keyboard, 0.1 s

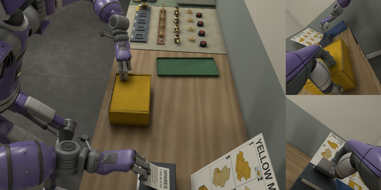R 8 684 365, 68 73 -5, 73 -68 -6, 0, tips 15 42 123, 21 53 125, 4 54 124, -12 51 121. L -84 731 852, 6 97 -25, -18 26 95, 60, tips 15 -10 124, 23 -85 125, 6 -85 125, -10 -40 66. Base. Camera 813, 1 71 70, 100 -1 0

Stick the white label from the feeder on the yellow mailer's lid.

R> d3 r13 thumb 0 1 0 index -1 -1 -1 L> middle 0 1 0
